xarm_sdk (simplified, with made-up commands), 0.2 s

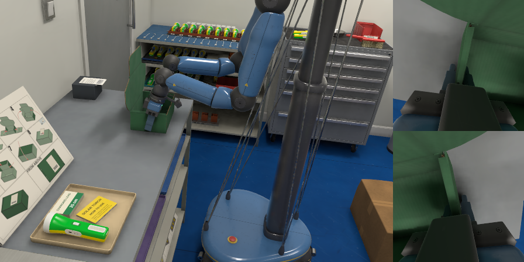R 524 -30 19, 23 -3 -97, 12 -99 5, 16. L 496 196 27, 23 8 -97, 12 -99 -5, 17. Base. Camera 61 1459 744, 16 -86 -48, -97 -22 7
right.set_servo_cartesian([524.3, -30.1, 18.9, 176.8, -13.2, 7.4])
right.set_gripper_position(144)
left.set_servo_cartesian([495.7, 195.7, 27.4, -176.8, -13.9, 6.2])
left.set_gripper_position(154)
base.move(0.0, 0.0, 0.0)

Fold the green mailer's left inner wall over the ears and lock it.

right.set_servo_cartesian([524.4, -34.0, 9.6, 176.0, -14.0, 7.6])
right.set_gripper_position(108)
left.set_servo_cartesian([496.2, 197.6, 14.1, -175.9, -13.8, 5.9])
left.set_gripper_position(115)
